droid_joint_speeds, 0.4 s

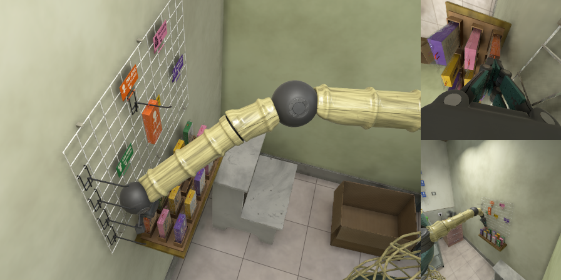R joints 97 1 36 46 118 71 141, 992 -111 162, 3 -36 -93, 97 -23 12, 0. Torso joints 783. Base. Camera 740 496 1301, 5 -62 -78, -100 -8 0

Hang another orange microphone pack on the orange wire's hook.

[0.18, 0.05, 0.04, 0.15, 0.02, 0.08, 0.02, 1.00, 0.000, 0.000, 0.000, 0.000]
